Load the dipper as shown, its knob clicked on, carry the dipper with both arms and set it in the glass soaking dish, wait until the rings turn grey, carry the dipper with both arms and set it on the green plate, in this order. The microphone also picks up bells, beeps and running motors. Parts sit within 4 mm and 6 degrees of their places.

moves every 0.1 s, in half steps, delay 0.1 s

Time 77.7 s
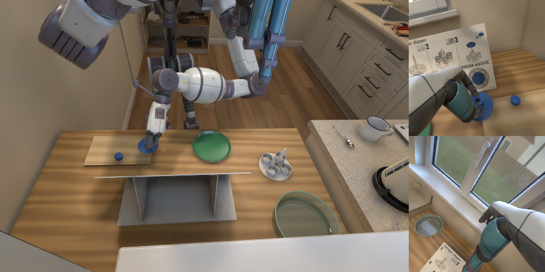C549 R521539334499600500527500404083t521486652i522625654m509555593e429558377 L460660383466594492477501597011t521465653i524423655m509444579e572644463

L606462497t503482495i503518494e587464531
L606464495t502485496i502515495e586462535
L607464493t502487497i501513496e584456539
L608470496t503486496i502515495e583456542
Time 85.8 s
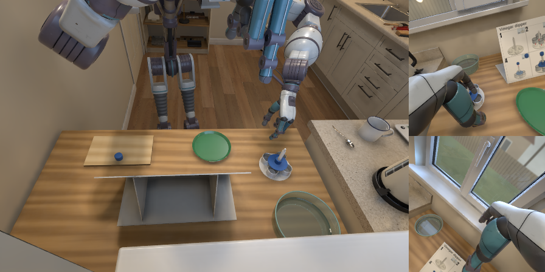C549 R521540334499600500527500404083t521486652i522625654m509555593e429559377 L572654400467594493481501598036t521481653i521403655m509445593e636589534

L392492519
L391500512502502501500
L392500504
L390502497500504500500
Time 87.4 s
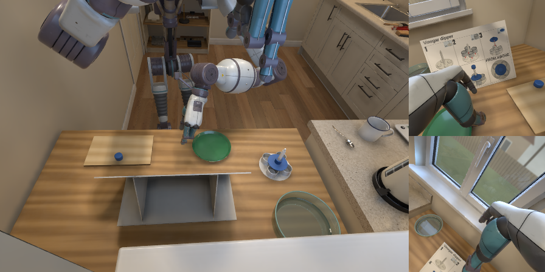C549 R521540334499600500527500404083t521486652i522625654m509555593e429558377 L483661391466594496486499599036t521481653i521403655m509445593e592642481

L397516468e412534439
L397514466498502499500e411528443
L397516468e412524448
L396516470e411520449
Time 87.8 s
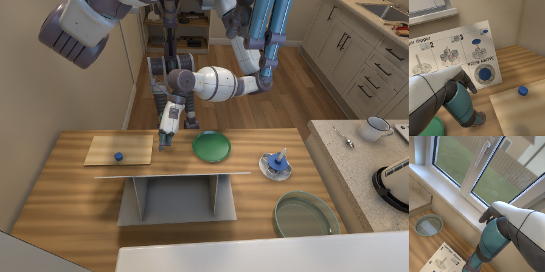C549 R521540334499600500527500404083t521486652i522625654m509555593e429558377 L461664385466594496487500599036t521481653i521403655m509445593e573648469

L398516472e410516453
L399514475e412512458
L402512478e415508463
L413510484
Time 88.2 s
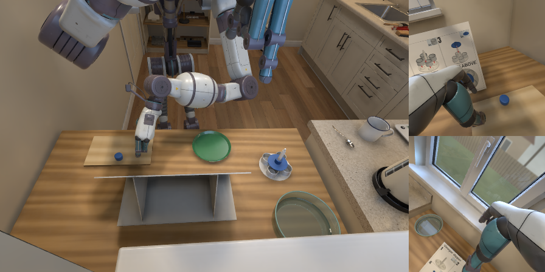C549 R521540334499600500527500404083t521486652i522625654m509555593e429558377 L437667379467594496487500599036t521481653i521403655m509445593e554651459

L428506488499502502500
L449502495
L467502498
L483502501
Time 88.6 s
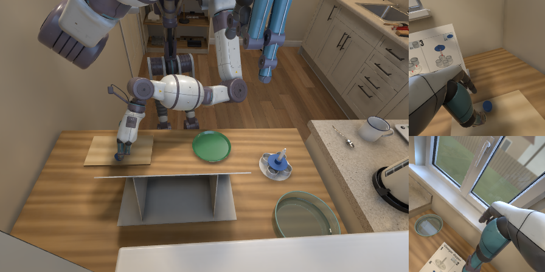C549 R521540334499600500527500404083t521486652i522625654m509555593e429558377 L428668378466594496488500599036t521481653i521403655m509445593e543652456

hold
hold
hold
hold
L496510499t500496500i500504500
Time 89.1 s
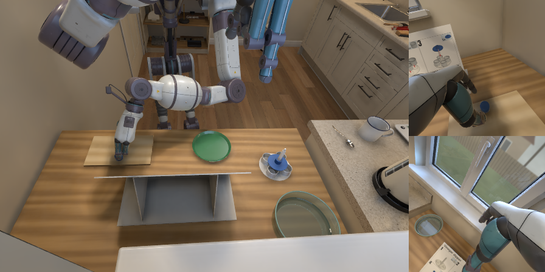C549 R521540334499600500527500404083t521486652i522625654m509555593e429559377 L427668378466594496488500599036t521481653i521403655m509445593e543652456

L492522500t500493500i501507500
L488536498t500490500i501510500e494506505
L488540498t500489500i501511500e494506506
L488540498t500490500i501511500e491506508
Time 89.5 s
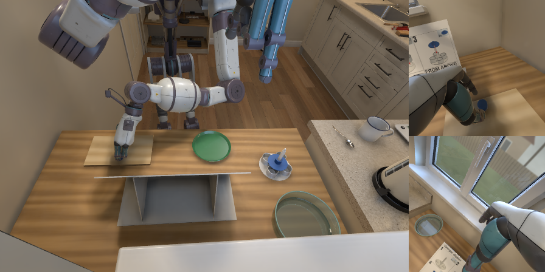C549 R521540334499600500527500404083t521486652i522625654m509555593e429559377 L425674378466594496488500599022t521472653i522413655m509445593e541653457

L487534500t500490500e491508508
L490528499t500491500i501506500e492506506
L494520498t500501500i500501500
L496510499t501492498i502512497m500500498
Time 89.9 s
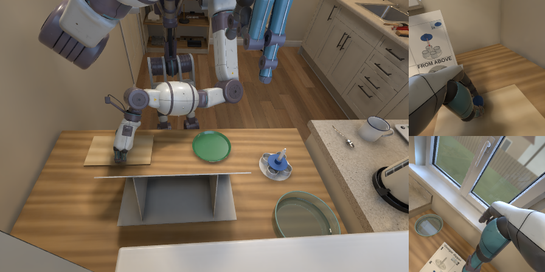C549 R521539335499600500527500404083t521486652i522625654m509555593e429558377 L423679378466594496488500599013t521466654i523419655m509445593e540654459

Lt503481494i504522493m500501496
Lt503473491i505528490
Lt503472490i505529489m500500496
Lt503471490i504530489m500500496
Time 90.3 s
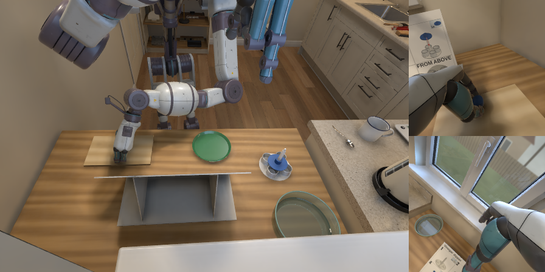C549 R521540334499600500527500404083t521486652i522625654m509555593e429559377 L423680377466594496488500599011t521465653i524420655m509446589e540654459

Lm500500496
Lt504472491m500500496
L500504500
Lm500500496
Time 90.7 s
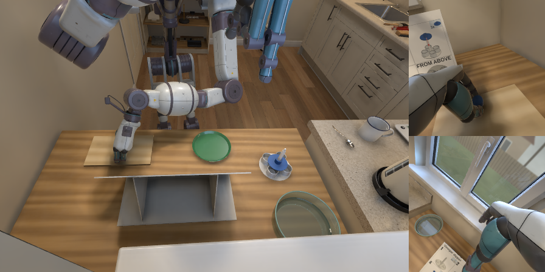C549 R521540335499600500527500404083t521486652i522625654m509555593e429559377 L422680377466594496488500599011t520465653i523420655m509446584e540654459

hold
L500502500m500500496
L500486500
L502466501t505472491m500499498
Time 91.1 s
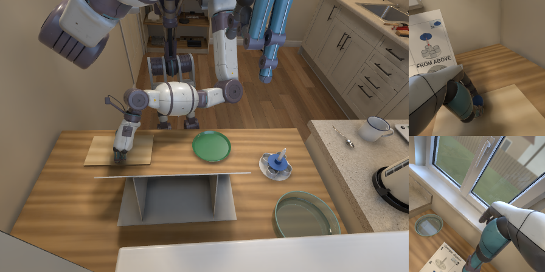C549 R521540334499600500527500404083t521486652i522625654m509555593e429559377 L423678378466594496488500599011t520465653i523420655m509446579e540654459

L517440499t505474492i505527491m500498499
L540428500t504481495i503520494m500498498e531480482
L569432500t503486497i502515496e555478490
L592444499t503484496i502518495e573480502
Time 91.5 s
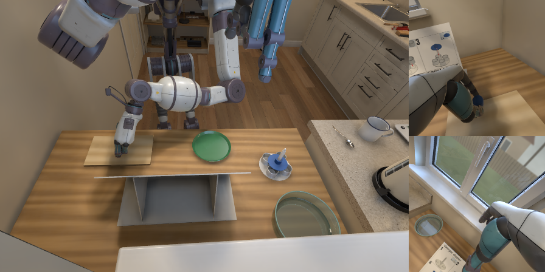C549 R521539335499600500527500404083t521486652i522625654m509555593e429559377 L430666378466594496488500599013t522466653i523420655m509444578e546651456

L605454499t503481495i503520494m500500501e582480511
L607460498t503478494i504522493e587478516
L607464498501498498500t503476493i504524492e586476520
L609464498t503474492i504526491e585474522
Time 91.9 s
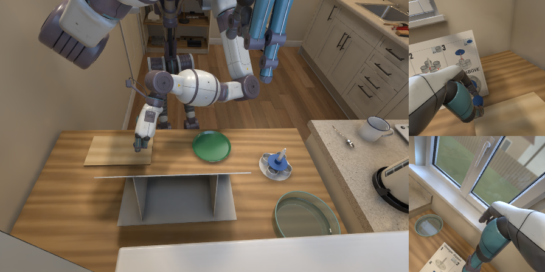C549 R521539334499600500527500404083t521486652i522625654m509555593e429558377 L452657377466594495487500599013t522466653i524421655m509444578e563647459

L610466496i504525491e586474527
L611470494e585472530
L611472494502498501500t503475492e582470534
L611472494e581466537
